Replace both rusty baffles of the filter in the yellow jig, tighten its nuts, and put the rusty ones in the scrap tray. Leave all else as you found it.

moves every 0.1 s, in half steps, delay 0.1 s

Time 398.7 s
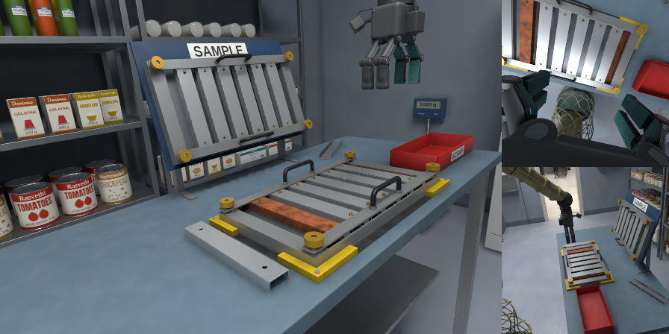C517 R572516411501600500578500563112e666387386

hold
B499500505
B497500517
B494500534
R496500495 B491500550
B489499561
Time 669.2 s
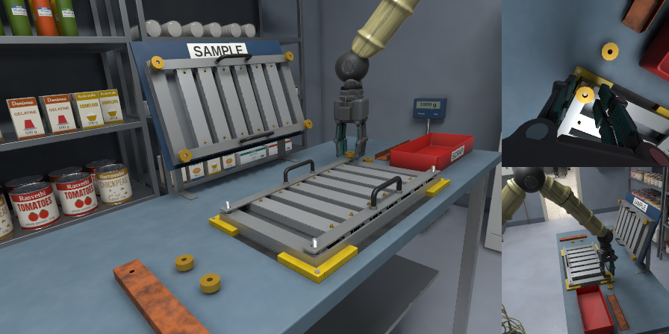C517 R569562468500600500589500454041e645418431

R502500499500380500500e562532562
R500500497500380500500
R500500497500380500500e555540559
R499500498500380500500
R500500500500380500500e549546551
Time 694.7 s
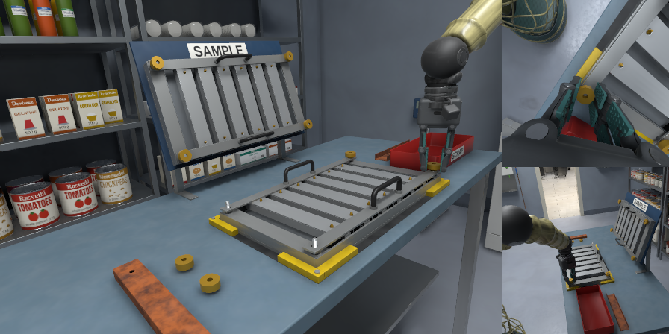C517 R606562426500600500425500566026e700436459

R502500499499606498500e482470481
R502500499500606500500e478468479
R502500499500608500500e478464476
R502500499499610498500
R502500499499610498500e471458469
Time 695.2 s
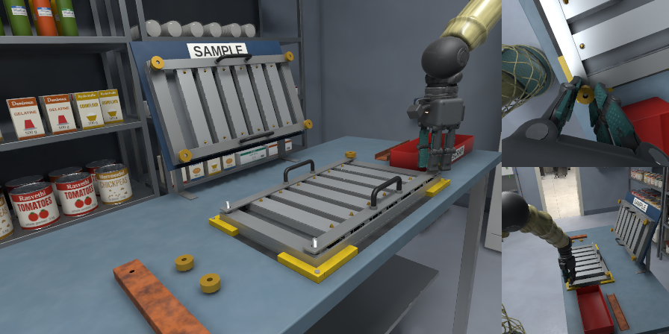C517 R606562426500600500514500599026e694427453

R500500500499610498500e469458468
R500500500500610500500e465456461
R502500499500612500500
R500500500500616500500e454448449
R500500500500620500500
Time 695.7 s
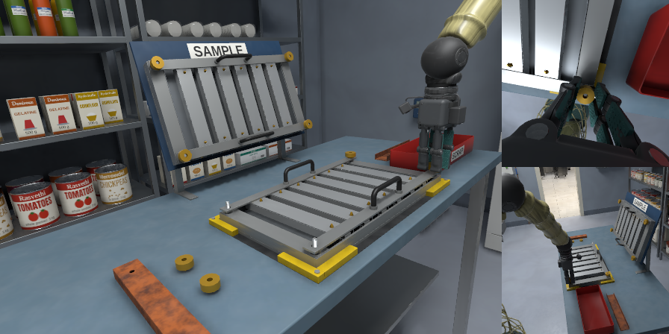C517 R606562426500600500592500538026e684414442

R500500500500620500500e442446436
R500500500499620498500
R500500500500620500500e433452425
R500500500502622499500
R500500500502622499500e430462420
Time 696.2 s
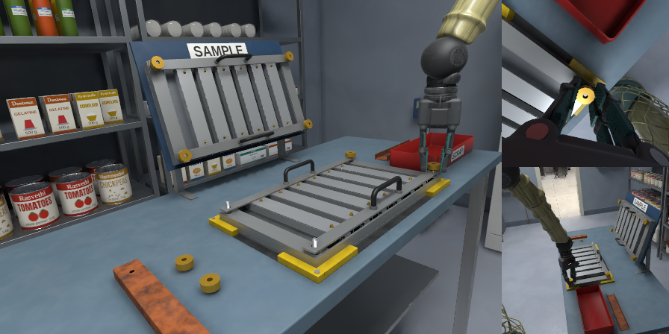C517 R606562426499600499575500434026e668401424

R500500500502620499500
R500500500500596500500
R500498500502548499500
R500498500502490499514
R500498500500432500500
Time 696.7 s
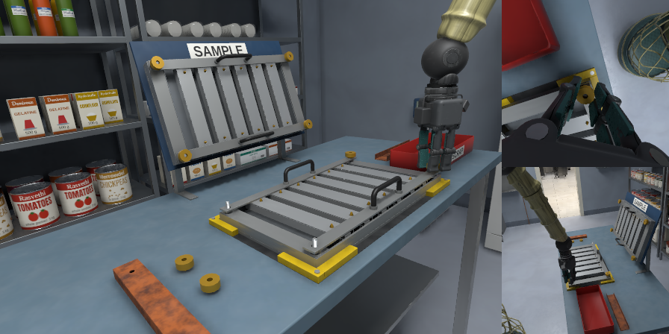C517 R606562426500600500508500400027e658397412

R502500499500396500500
R503502500502382499500e559530571
R500500500502380499500
R499500498500380500500e567546580
R499500498500380500500
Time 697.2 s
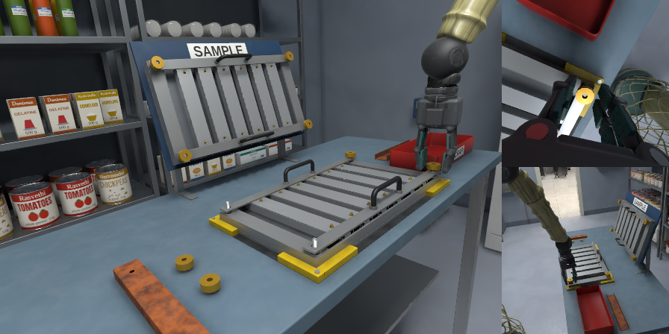C517 R606562426500600500587500452040e674405431

R500500500500380500500e563556573
R500500500502380499500e560558570
R500500500500382500500
R500500497500386500500e545552549
R500500497502388499500e539550544
